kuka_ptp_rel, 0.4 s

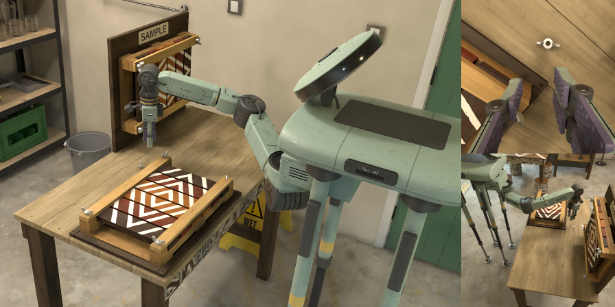R joints 50 105 -81 73 -78 103 -12, 805 -122 130, 0 0 -100, 61 -80 0, 33. Torso joints 590. Base. Camera -143 1200 1006, 37 -79 -49, -88 -46 7

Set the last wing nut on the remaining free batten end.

PTP_REL {A1 -3.14, A2 -1.87, A3 0.32, A4 -4.12, A5 -2.94, A6 0.54, A7 -42.39}
